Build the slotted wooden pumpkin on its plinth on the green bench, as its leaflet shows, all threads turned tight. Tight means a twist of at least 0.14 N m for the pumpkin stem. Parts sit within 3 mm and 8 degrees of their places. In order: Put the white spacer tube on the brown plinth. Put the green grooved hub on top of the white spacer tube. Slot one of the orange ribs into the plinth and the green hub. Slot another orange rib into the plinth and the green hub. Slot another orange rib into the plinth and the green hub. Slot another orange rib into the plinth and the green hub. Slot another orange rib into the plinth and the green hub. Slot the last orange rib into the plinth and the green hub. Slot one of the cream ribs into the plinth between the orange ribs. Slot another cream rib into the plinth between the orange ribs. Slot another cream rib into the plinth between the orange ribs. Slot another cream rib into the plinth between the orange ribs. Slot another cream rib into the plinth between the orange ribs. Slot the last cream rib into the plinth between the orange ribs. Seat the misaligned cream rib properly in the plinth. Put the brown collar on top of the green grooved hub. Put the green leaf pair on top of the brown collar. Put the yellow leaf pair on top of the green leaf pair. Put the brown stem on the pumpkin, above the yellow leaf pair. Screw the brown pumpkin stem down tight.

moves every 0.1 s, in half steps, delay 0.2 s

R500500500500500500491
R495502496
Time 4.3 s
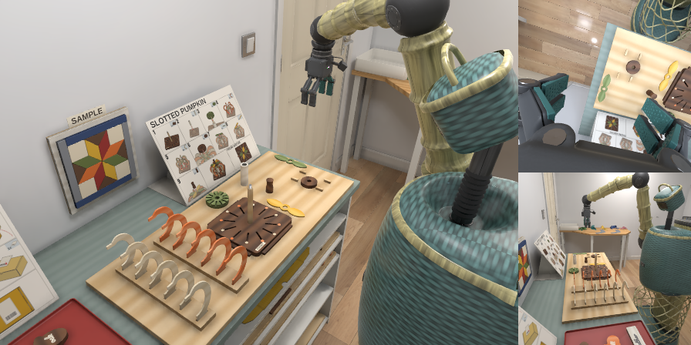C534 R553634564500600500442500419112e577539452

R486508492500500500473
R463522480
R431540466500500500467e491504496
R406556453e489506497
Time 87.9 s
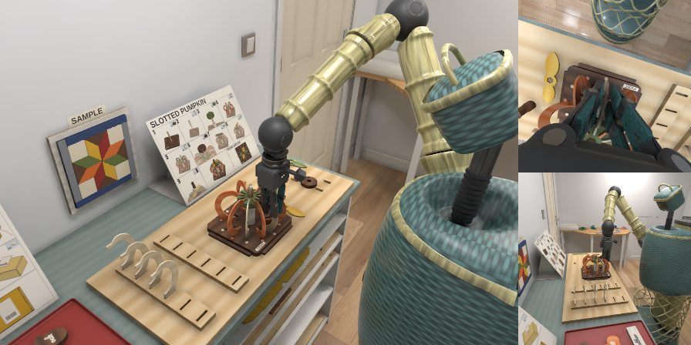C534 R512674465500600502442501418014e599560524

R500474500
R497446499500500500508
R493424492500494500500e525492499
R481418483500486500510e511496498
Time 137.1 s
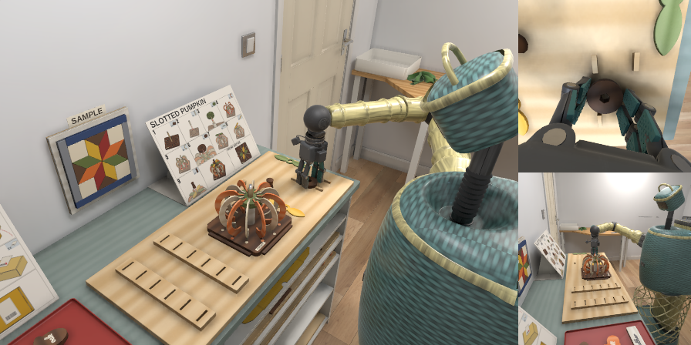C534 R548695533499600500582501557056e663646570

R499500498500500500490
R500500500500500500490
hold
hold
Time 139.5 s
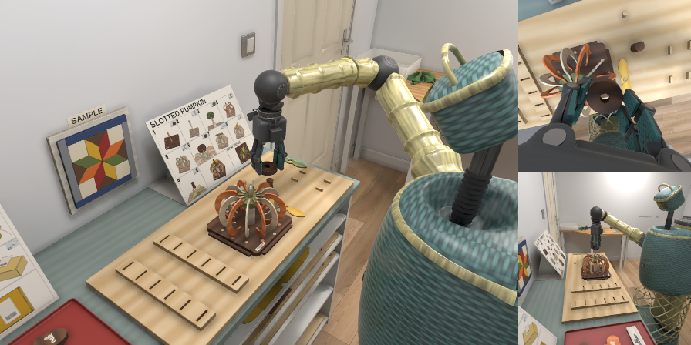C534 R507653487499600500592501539055e602611563

R466506462e456490480
R482508481498502501500e478498490
R493508492e492502498
Re498504501
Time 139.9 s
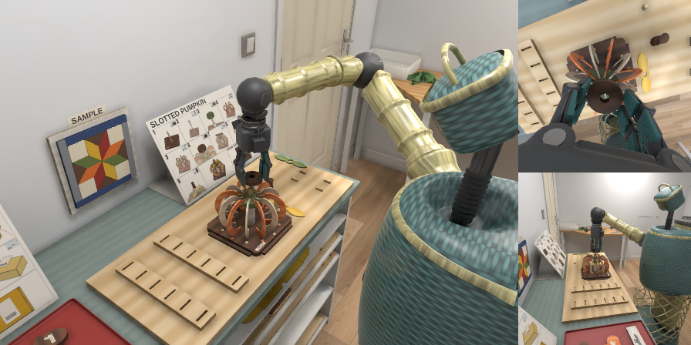C534 R497654476499600500594501534055e587606557

R499504498
hold
R500500500
hold
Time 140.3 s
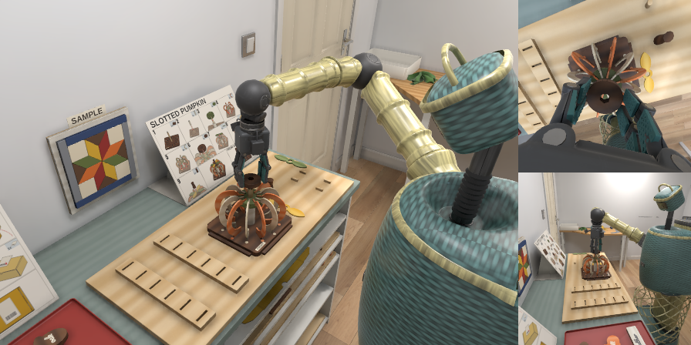C534 R497655475499600499594501534055e586607557

hold
R500502500
R500504500503500501500
R497510499
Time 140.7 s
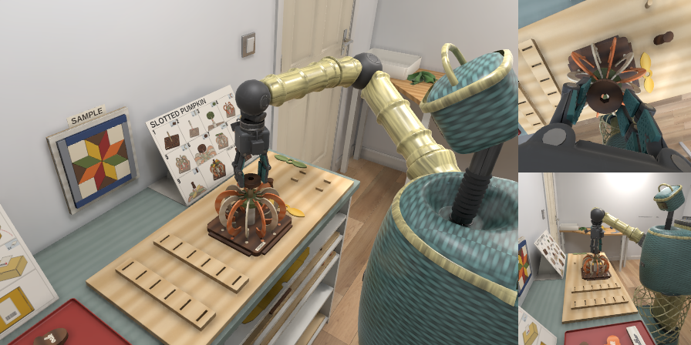C534 R497655476499600499594501534055e586607557

R497514499
R500516500
R502516499
R501516497
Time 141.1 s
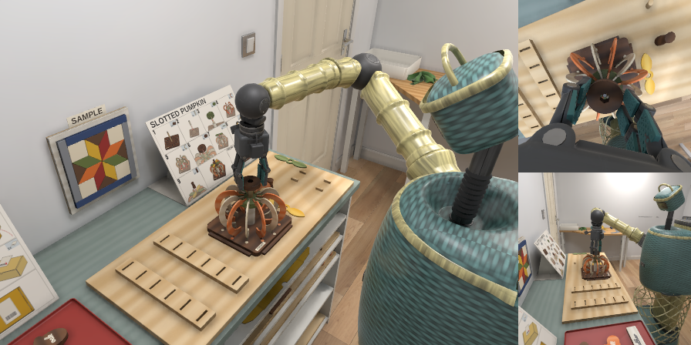C534 R497658476498600501594501534055e586607557

R499514498
R500510500
R500506500
hold
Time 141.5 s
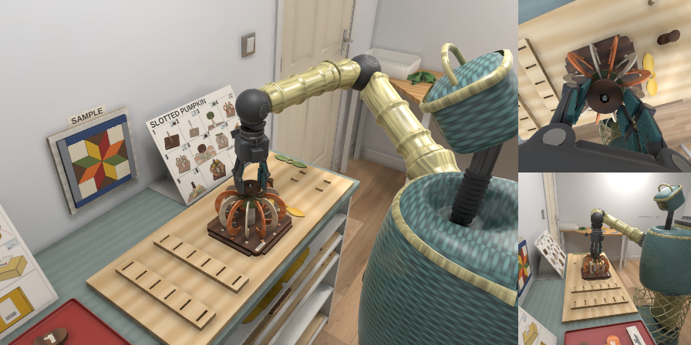C534 R497661476498600501594501534055e586608557

hold
R500500500
hold
hold
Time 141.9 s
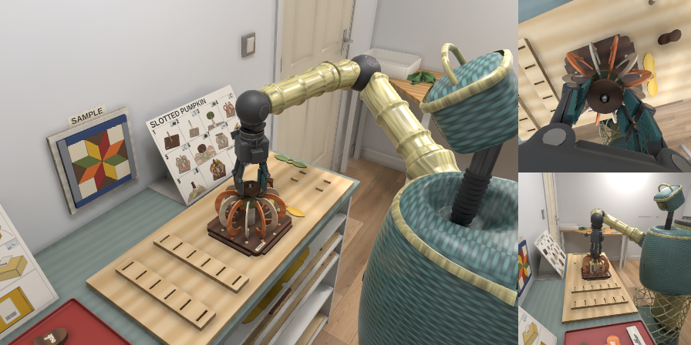C534 R497662476498600501594501534055e586608557

R500504500
R500508500e498510504
R500512500
R500516500
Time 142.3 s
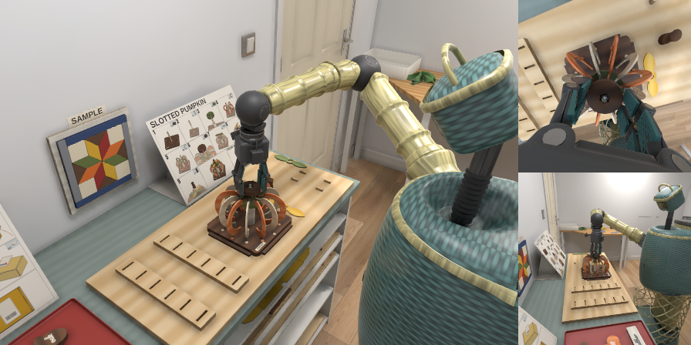C534 R497662476498600501594501534055e586609557

R500514500
R500508500
R500504500
hold
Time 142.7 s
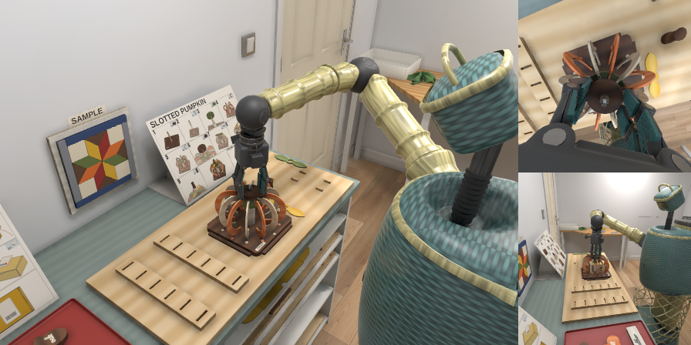C534 R497665476498600501594501534055e585610558

hold
R500502500500500500510
R500502500500500500507
hold
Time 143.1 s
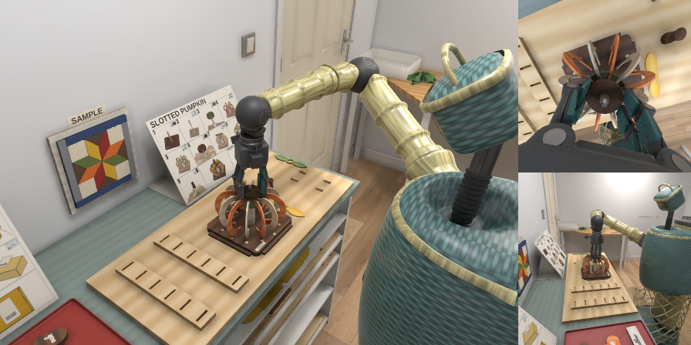C534 R497665476499600501594501534056e585610558

hold
hold
hold
hold
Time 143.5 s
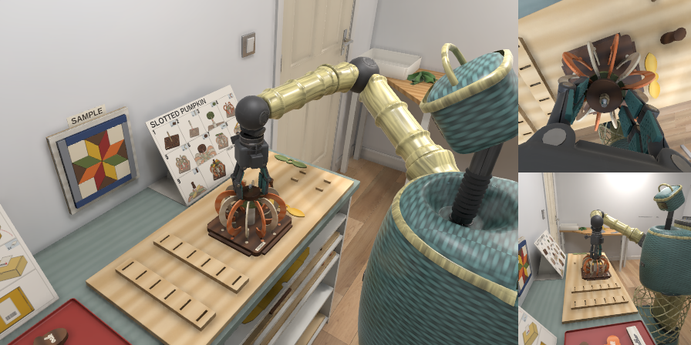C534 R497665476499600501594501534063e585610558

R500486500
R501470502500500500493
R504454507e512488500
R509448520501496502492e524492505
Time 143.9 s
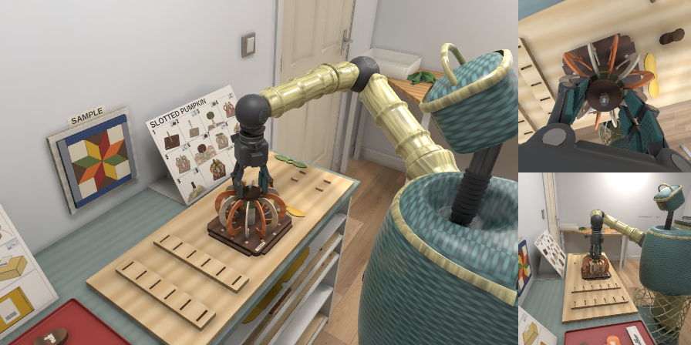C534 R497663476499600501594501534063e585610558

R517466545500492500500e542504517
R529490569500488500500e558520528
R537516592500484500500e576540539
R545532608500480500500e589552541
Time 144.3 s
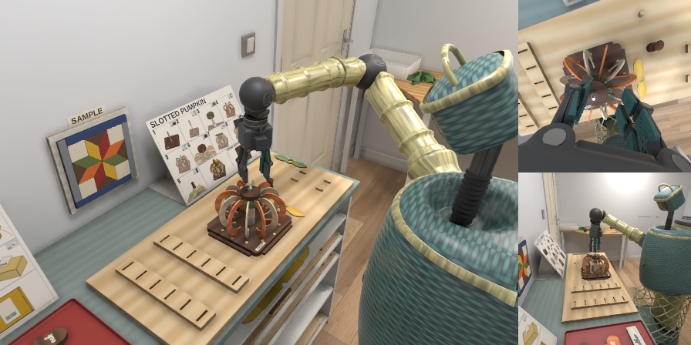C534 R500655483498600501593501538052e591608559

R547542616500480500500e597556539
R548546618502480499500e598556533
R548550618502478499500e596556525
R548550618502478499500e595556521
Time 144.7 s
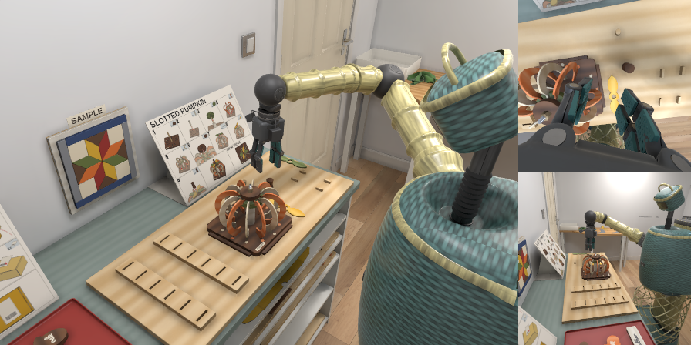C534 R509662507498600500586502551051e610619568

R548550618502480499500e590552515
R548548618502480499500e588546509
R548548618503478501500e583544503
R546548619503478501500e576542500
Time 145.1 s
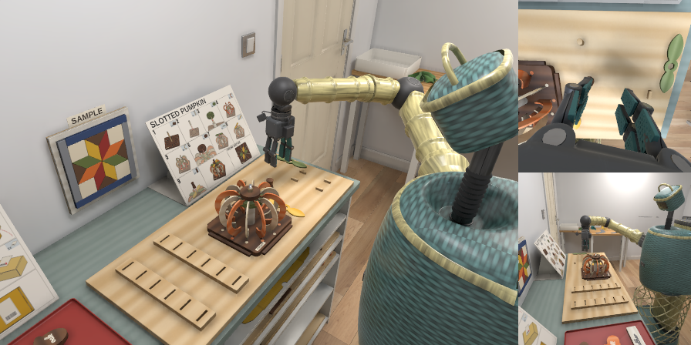C534 R520673534499600500576501564052e631631572

R546548614502480499500e568538497
R542546603502482499500e558532496
R532538583503486501500e544524495
R523528563503488501500
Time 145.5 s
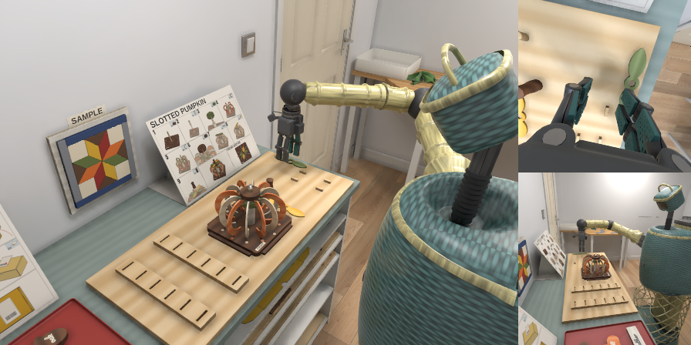C534 R531684559499600500565501576052e648641573

R514516536
R505506516
R500500504
R499500498502498499500
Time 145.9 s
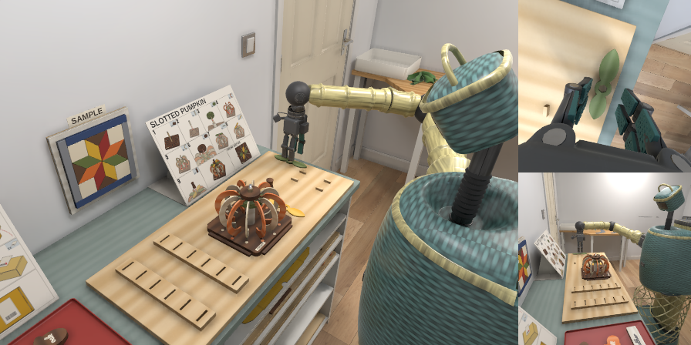C534 R536690571498600500559501580052e656645572

R499500498
R499498498
hold
hold
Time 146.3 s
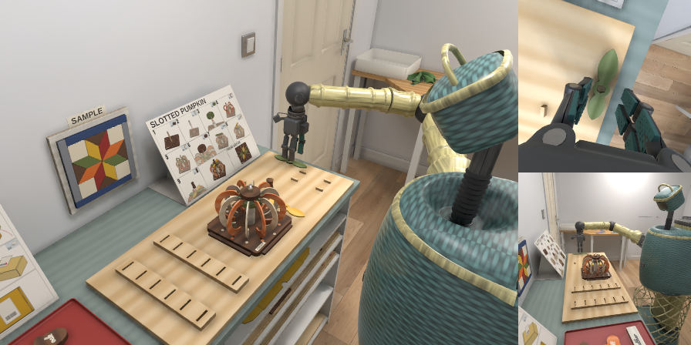C534 R536690572499600501559500581052e656645572

R499498498
hold
hold
R498498497
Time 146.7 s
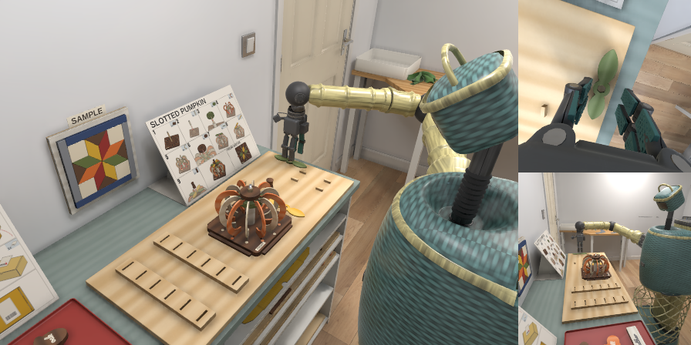C534 R535690571499600501559500581052e656645572

R494500494
R492506493
R493512495500500500493
R495520496
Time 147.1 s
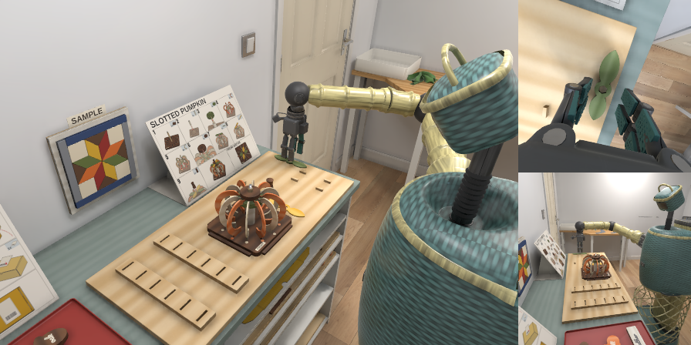C534 R535690571499600501559500581052e655644572

R498526497501500502495
R499526498
R500520500500500500500
R500510500
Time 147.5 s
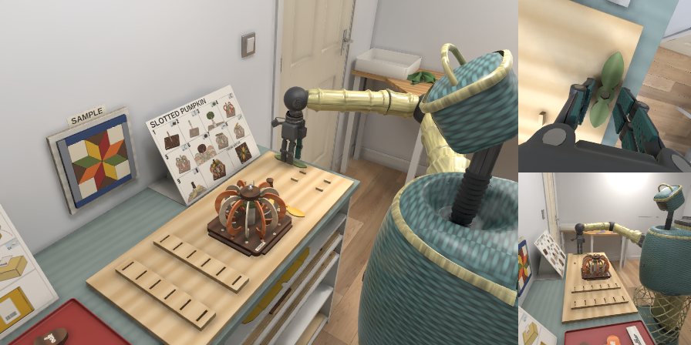C534 R534695570498600501559500581042e655645572

hold
R500502500500500500490
R500502500500500500490
R499502498501500502466
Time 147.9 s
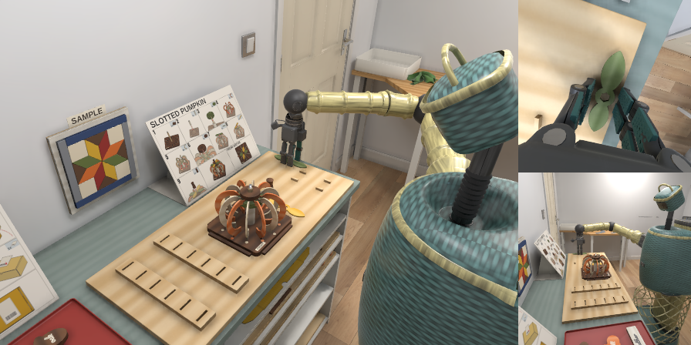C534 R534696570499600501559500581040e655646572

hold
hold
hold
hold
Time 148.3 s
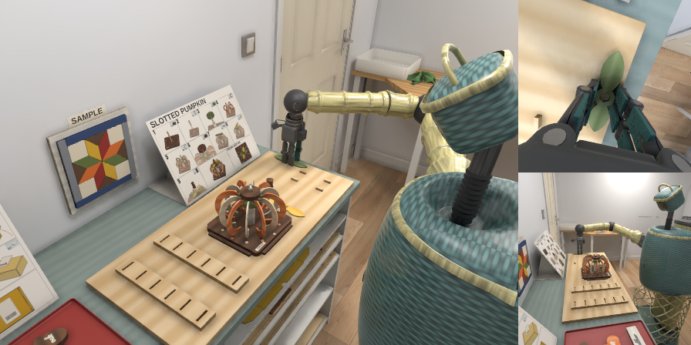C534 R534696570499600501559500581030e655646572

hold
R499490498
R498472497
R497438490500504500500e491490501
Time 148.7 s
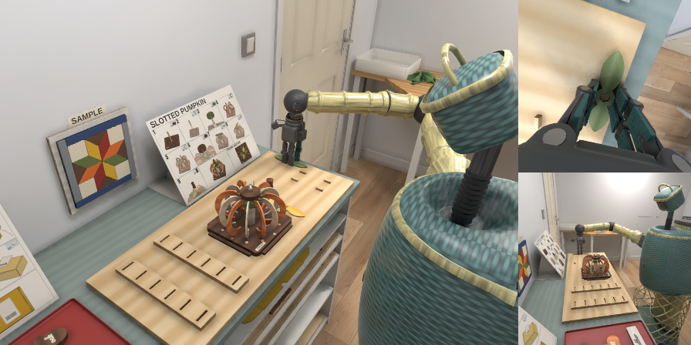C534 R534696570499600501559500581030e655646572

R493410481499510498500
R485396462499516498500
R478392446500524500500
R469392428500534500500e452456500
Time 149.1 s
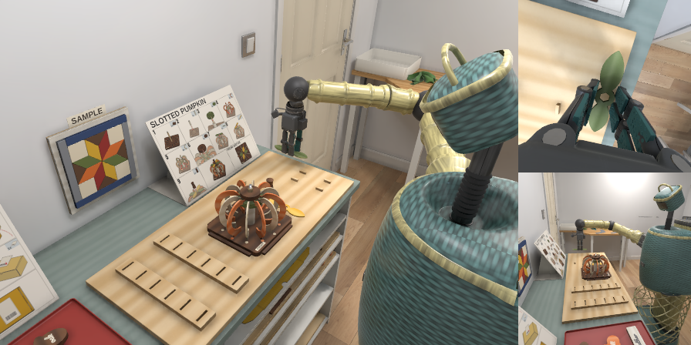C534 R533681567498600501563500578030e653643572

R465398412497540499500
R461422405497544499500
R460448400499548498500
R459476399500548500500e439462494
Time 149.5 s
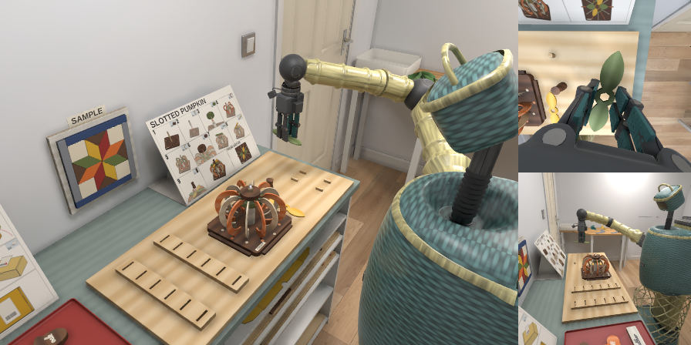C534 R526659551498600501581501558030e644632572

R459494399498548501500e439470494
R460500400496548500500e437468491
R460500400498548501500e435464487
R459502399498548501500e431466485
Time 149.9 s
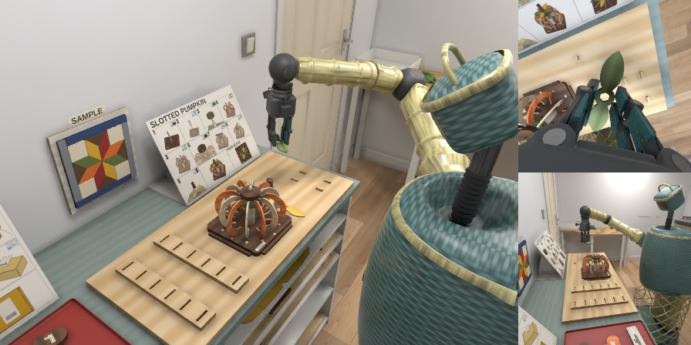C534 R518654529499600501597501525030e630623570

R459500399498548501500e431460480
R459500399498548501500e428456475
R459500399498546501500e426458472
R461500402498546501500e425458467
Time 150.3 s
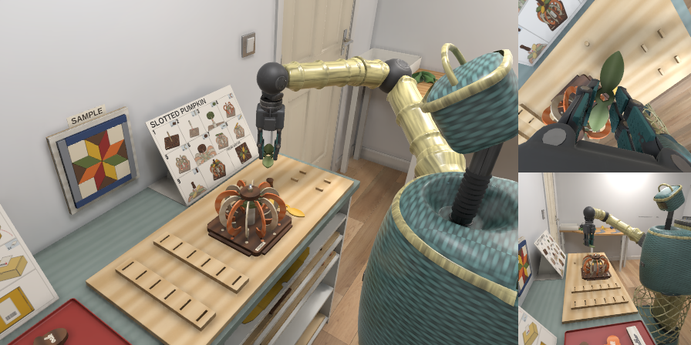C534 R509654507499600502599502488030e615614567

R462500407498544501500e429458465
R466500418498540501500e439464466
R471500431498534501500e450470469
R481502451498524501500
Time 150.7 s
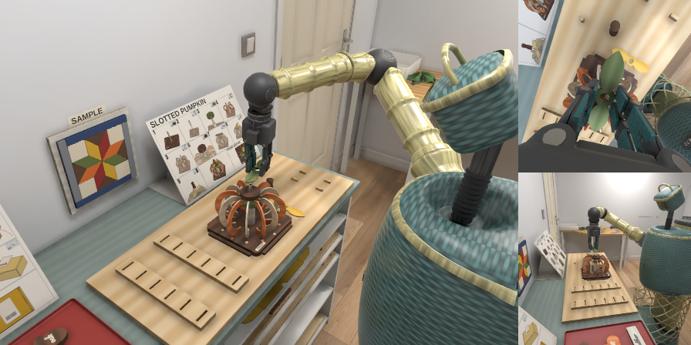C534 R501654486499600502589502455030e598604559

R488504468498514501500
R493506483498508501500
R496508493
hold
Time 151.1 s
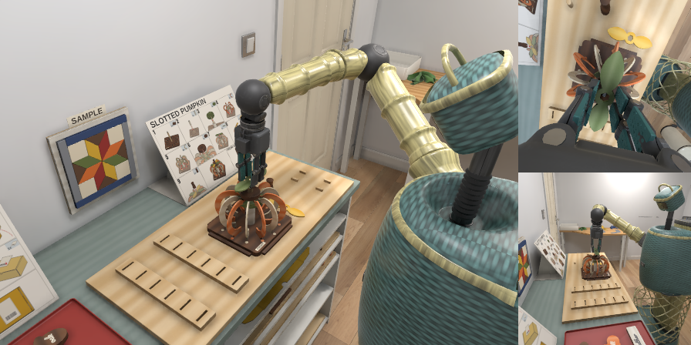C534 R497655476499600501581502441030e589599554

R500502500
hold
hold
hold
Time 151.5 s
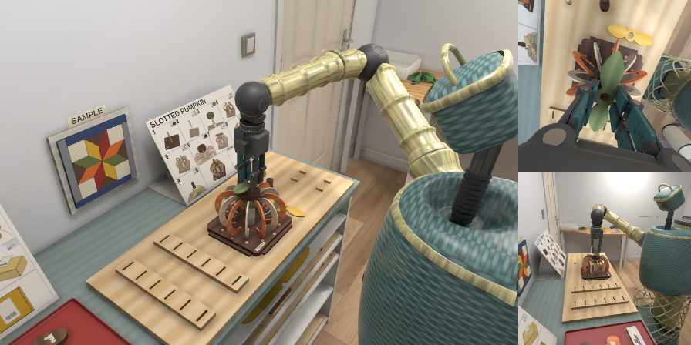C534 R496656476498600501580502440030e589599553

hold
R500502500
hold
hold
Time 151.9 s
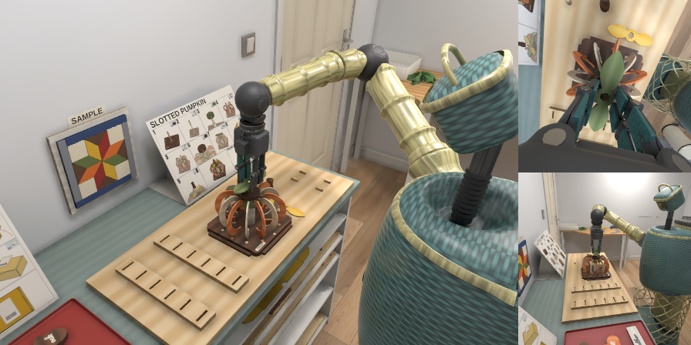C534 R496656476498600501580502440030e589599553

hold
R500502500
R500506500499502498500
R499512498
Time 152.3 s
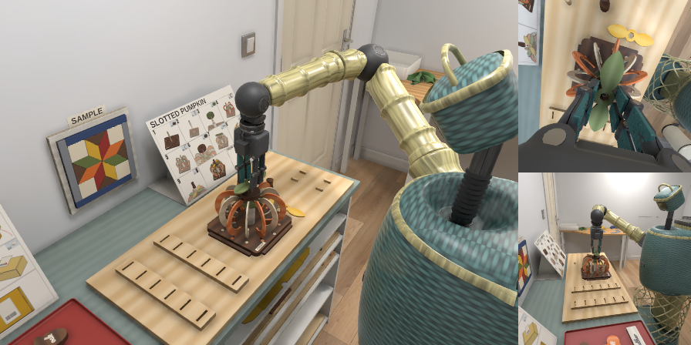C534 R496656476498600501580502440030e589599554

R499516498
R499518498
R499520498e493512504
R499520498e493512504
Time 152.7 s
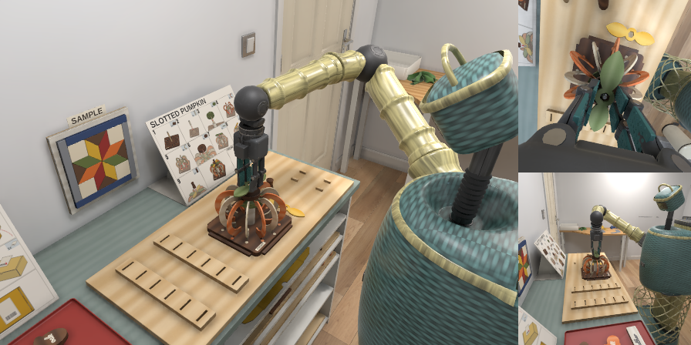C534 R496659476499600501580501440030e588600554

R500518500e497508502
R500514500e497508502
R500508500
R500504500
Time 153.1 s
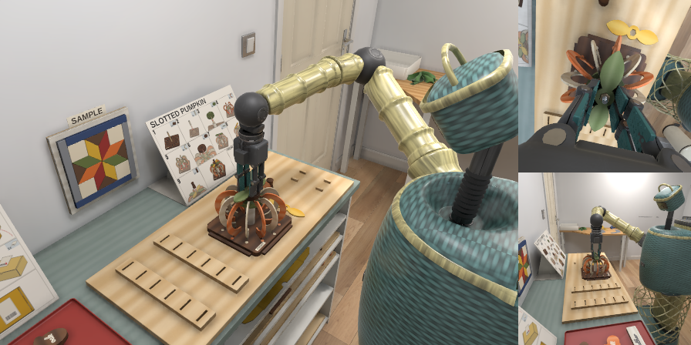C534 R496663476499600501580501440030e587602555

hold
hold
R500504500502500499514
hold
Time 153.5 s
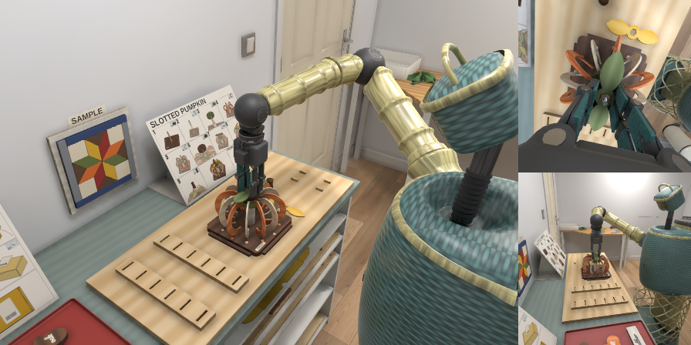C534 R496664476499600500580501440030e587602555

hold
hold
hold
hold
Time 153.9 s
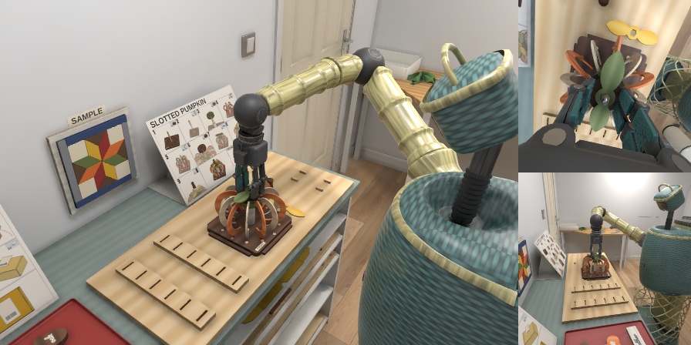C534 R496664476500600501580501440044e587602555

R502478499500502500500
R505450501500506500506
R519424512500528500500e536466495
R534416526500554500508e559462498
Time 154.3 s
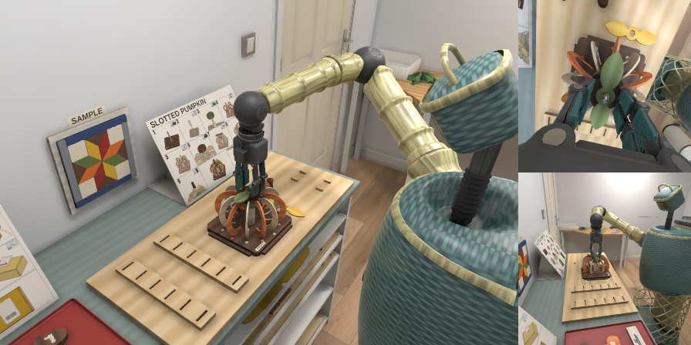C534 R496661476500600501579501439044e587601554

R550442542500580500500e581464504
R563476552500600500500e596472509
R569512555500608500500e598486512
R570540556500608500500e597498515
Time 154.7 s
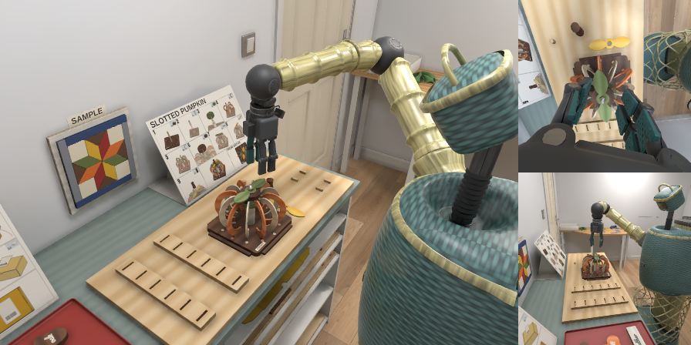C534 R505647483499600501542501409052e600593554

R566572554500604500500e587514519
R559596549500596500500e569528520
R540606532499566498500e539532519
R521606516499534498500e508532518
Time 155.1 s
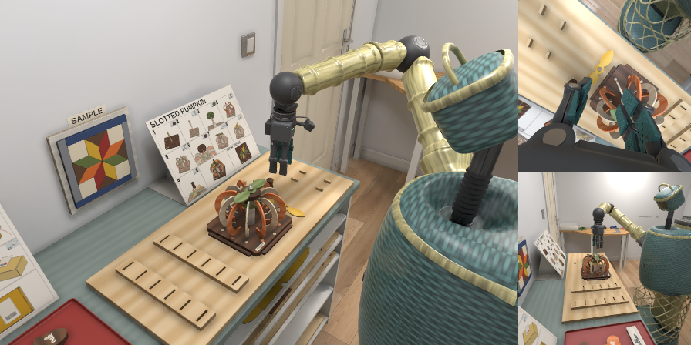C534 R520659495499600501463500407052e621593557

R507606505502514499500e487534517
R502598499e477534516
R500570500
R500538500
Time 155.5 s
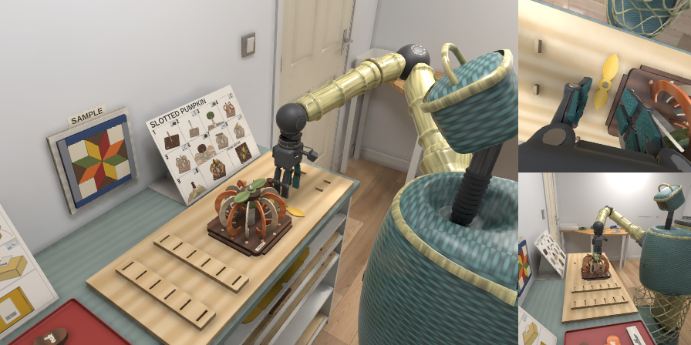C534 R524682499500600501441501419052e624601562

R501516497
hold
hold
hold
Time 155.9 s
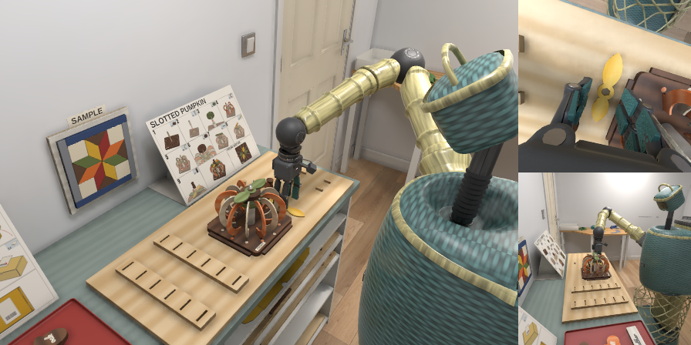C534 R525690499500600501441501419052e622604563

hold
R499498498
R497498499
R496498498500502500500
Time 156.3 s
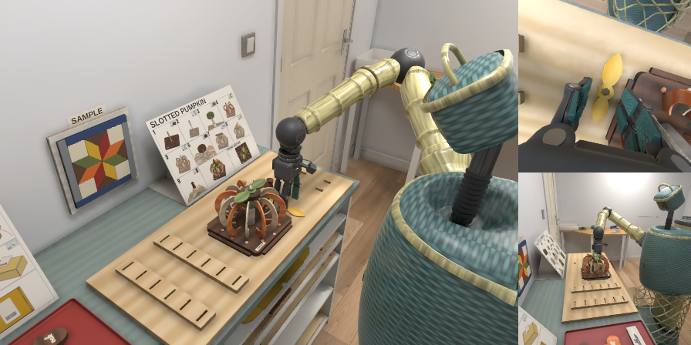C534 R525690499500600501441501419052e622604563

hold
R499500498
hold
hold
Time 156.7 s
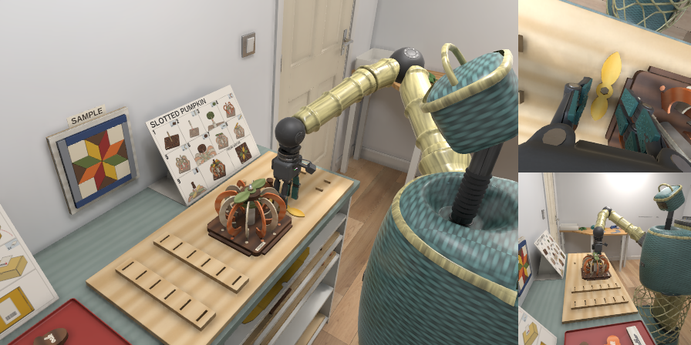C534 R524690498500600501441501419052e621604563

R500506500500500500497
R500516500500500500492
R499524498
R499528498
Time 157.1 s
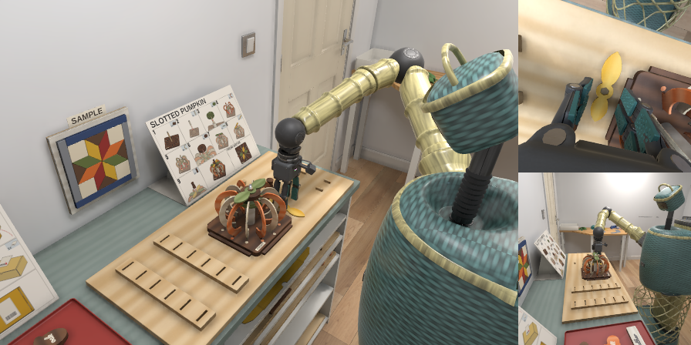C534 R524691498500600501441501419046e621604563

R502524499e494514506
R502518499
R502518499500500500460
R503518501502500499460
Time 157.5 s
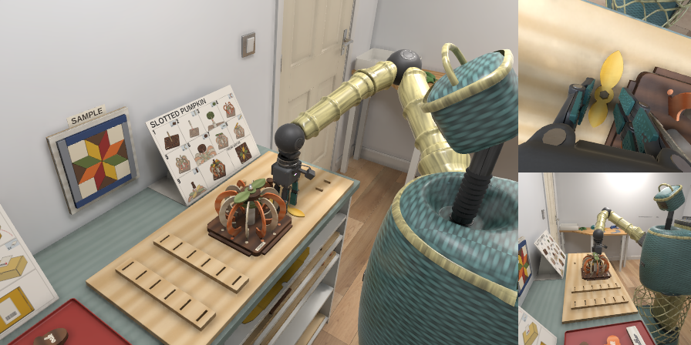C534 R524695498499600500441500419045e620606564

R504518502503500498464
hold
hold
hold
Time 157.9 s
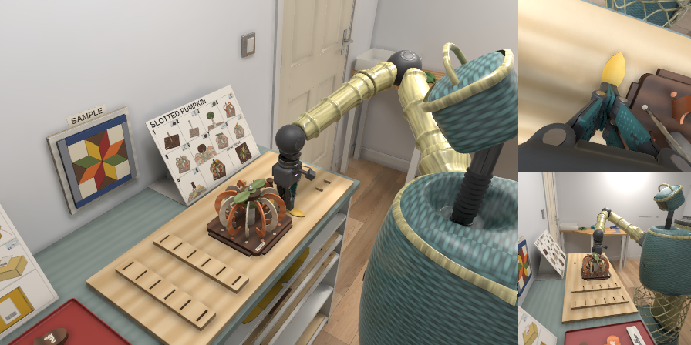C534 R525696499500600501441500420000e620606564

hold
hold
R498510497500500500540
R498510497500500500540
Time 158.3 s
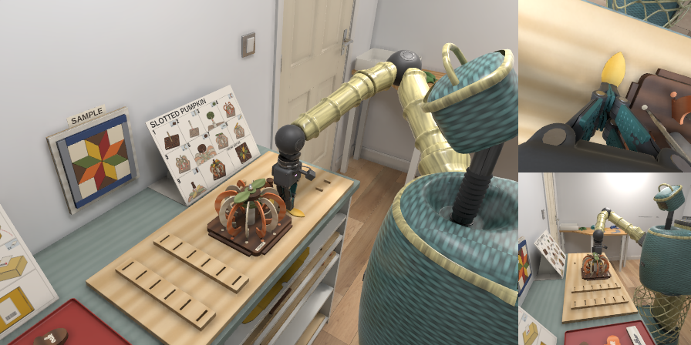C534 R525696499500600501441501419000e620606564

R498510497501500502540
R500514500500500500531
R501512502
hold
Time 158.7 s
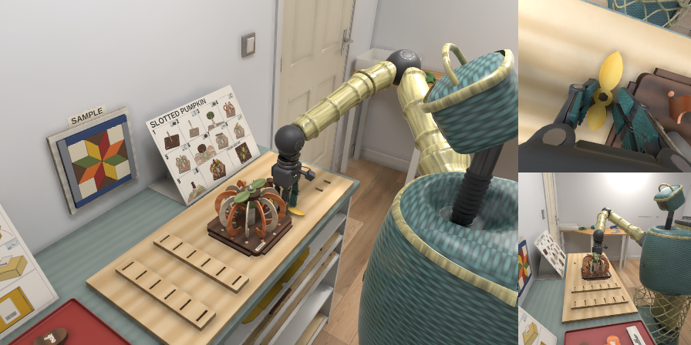C534 R524696498500600501441501419048e619606564

hold
hold
R501496502
R500482500
